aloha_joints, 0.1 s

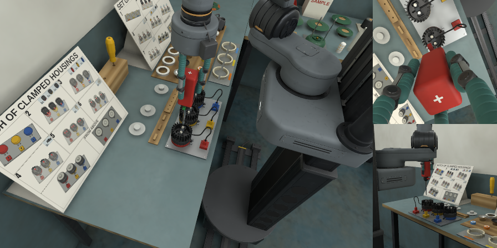R joints 35 -86 8 120 -16 61 -71, 364 122 1066, -1 -1 -100, -97 -26 2, 47. Torso joints 823. Base. Camera 275 607 1521, 10 -62 -78, -96 -27 10
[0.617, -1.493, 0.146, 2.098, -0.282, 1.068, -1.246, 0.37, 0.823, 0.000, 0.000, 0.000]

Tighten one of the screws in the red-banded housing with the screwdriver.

[0.614, -1.499, 0.139, 2.104, -0.279, 1.069, -1.256, 0.26, 0.823, 0.000, 0.000, 0.000]
